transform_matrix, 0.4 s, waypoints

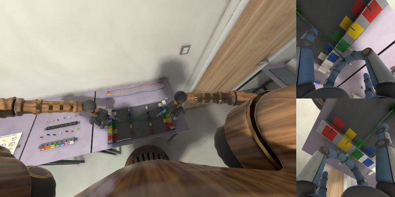R 410 -296 915, 0 0 -100, 100 -10 0, 3, tips 0 -11 162, 128 0 172, 0 12 161, -116 0 177. L 464 281 914, 0 0 -100, -99 10 0, 5, tips 0 12 162, 117 0 177, 0 -13 164, -116 0 176. Base. Camera 103 -14 1754, 52 -11 -85, -21 -98 0
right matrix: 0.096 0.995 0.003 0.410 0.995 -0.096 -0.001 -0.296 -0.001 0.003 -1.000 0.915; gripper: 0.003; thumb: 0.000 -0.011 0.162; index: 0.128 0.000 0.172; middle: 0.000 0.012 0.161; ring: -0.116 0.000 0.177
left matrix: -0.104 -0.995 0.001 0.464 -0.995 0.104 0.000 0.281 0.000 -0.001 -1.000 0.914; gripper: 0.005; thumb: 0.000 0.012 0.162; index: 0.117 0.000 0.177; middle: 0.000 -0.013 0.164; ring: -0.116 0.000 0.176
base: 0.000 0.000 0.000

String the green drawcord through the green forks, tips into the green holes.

right matrix: 0.096 0.995 0.002 0.432 0.995 -0.096 -0.001 -0.239 -0.001 0.002 -1.000 0.911; gripper: 0.000; thumb: 0.000 0.008 0.144; index: 0.129 0.000 0.171; middle: 0.000 -0.018 0.133
left matrix: -0.105 -0.995 0.000 0.443 -0.995 0.105 0.001 0.223 -0.001 0.000 -1.000 0.911; gripper: 0.000; thumb: 0.000 -0.007 0.145; index: 0.116 0.000 0.177; middle: 0.000 0.018 0.133
